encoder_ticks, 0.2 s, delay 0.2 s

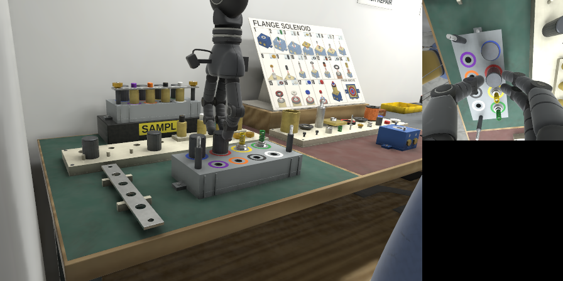R joints 135 10 -130 123 -42 23 -153, 589 22 108, 0 0 -100, 98 -18 0, 35, tips 0 -29 176, 15 28 178, -15 28 178. Torso joints 605. Base. Camera 55 386 268, 81 -51 -28, -52 -85 4
3585,2160,564,3448,1569,2306,309,35,0,-29,176,15,28,178,-15,28,178,605,0,0,2048

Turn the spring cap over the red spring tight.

3587,2156,556,3448,1578,2303,220,34,0,-29,176,15,28,178,-15,28,178,605,0,0,2048
